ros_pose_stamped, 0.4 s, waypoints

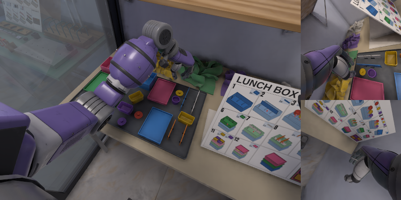R 261 -272 281, -79 -26 -55, 60 -48 -64, 46, tips 15 16 124, 21 78 125, 4 78 125, -12 79 122. L 573 92 149, 9 7 -99, -59 81 0, 18, tips 15 -30 124, 23 -63 125, 6 -64 125, -10 -40 66. Base. Head 24 54. Camera 135 30 566, 54 24 -81, 41 -91 0
right_pose: {position: {x: 0.2608, y: -0.2724, z: 0.2814}, orientation: {x: -0.730, y: -0.494, z: 0.453, w: 0.132}}
right_gripper: {position: 0.0463}
right_thumb: {thumb_x: 0.0151, thumb_y: 0.0164, thumb_z: 0.1238}
right_index: {index_x: 0.0210, index_y: 0.0776, index_z: 0.1254}
right_middle: {middle_x: 0.0041, middle_y: 0.0777, middle_z: 0.1250}
right_ring: {ring_x: -0.0124, ring_y: 0.0786, ring_z: 0.1218}
left_pose: {position: {x: 0.5727, y: 0.0921, z: 0.1492}, orientation: {x: -0.309, y: 0.949, z: 0.017, w: 0.055}}
left_gripper: {position: 0.0183}
left_thumb: {thumb_x: 0.0152, thumb_y: -0.0300, thumb_z: 0.1242}
left_index: {index_x: 0.0232, index_y: -0.0632, index_z: 0.1251}
left_middle: {middle_x: 0.0061, middle_y: -0.0635, middle_z: 0.1254}
left_ring: {ring_x: -0.0101, ring_y: -0.0399, ring_z: 0.0660}
base: {forward: 0.0000, left: 0.0000, turn_left: 0.000}
head: {pan: 0.419, tilt: 0.943}

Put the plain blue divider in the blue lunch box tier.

right_pose: {position: {x: 0.2607, y: -0.2727, z: 0.2812}, orientation: {x: -0.730, y: -0.494, z: 0.453, w: 0.132}}
right_gripper: {position: 0.0461}
right_thumb: {thumb_x: 0.0150, thumb_y: 0.0167, thumb_z: 0.1243}
right_index: {index_x: 0.0209, index_y: 0.0778, index_z: 0.1254}
right_middle: {middle_x: 0.0040, middle_y: 0.0776, middle_z: 0.1251}
right_ring: {ring_x: -0.0125, ring_y: 0.0787, ring_z: 0.1217}
left_pose: {position: {x: 0.5702, y: 0.0569, z: 0.1014}, orientation: {x: -0.072, y: 0.994, z: 0.004, w: 0.087}}
left_gripper: {position: 0.0184}
left_thumb: {thumb_x: 0.0149, thumb_y: -0.0302, thumb_z: 0.1249}
left_index: {index_x: 0.0233, index_y: -0.0633, index_z: 0.1251}
left_middle: {middle_x: 0.0061, middle_y: -0.0641, middle_z: 0.1249}
left_ring: {ring_x: -0.0101, ring_y: -0.0396, ring_z: 0.0657}
base: {forward: -0.0001, left: 0.0003, turn_left: 0.000}
head: {pan: 0.419, tilt: 0.942}
